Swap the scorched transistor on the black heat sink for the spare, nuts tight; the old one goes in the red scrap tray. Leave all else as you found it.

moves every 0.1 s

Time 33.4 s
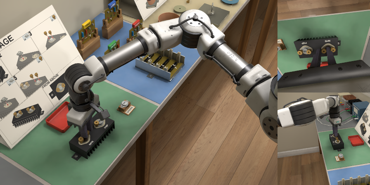C545 R461732435500600500449500414020e541660474

R500502500500513500480
hold
hold
hold
hold
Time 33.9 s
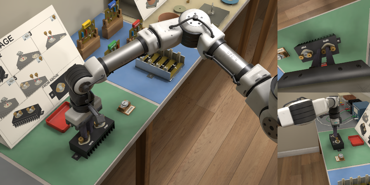C545 R461733435500600500439500421015e541659473

hold
R500500501500496500500
R500500501500476500500
R500500501500454500500
R500500500500443500500
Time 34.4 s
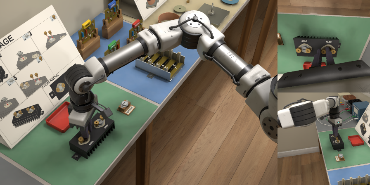C545 R461733435500600500479500402015e541661474

R500499500500441500500
R500500501500440500500
R500500501500440500500
R500500501500441500500
R500500500500441500500
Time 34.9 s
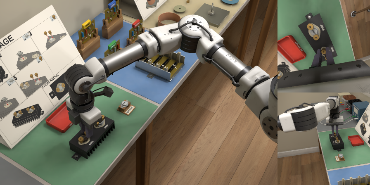C545 R461733435500600500577500436015e541665475

R500500500500440500500
R500500500500440500500
R500500501500440500500
R500500500500440500500
R500500500500440500500
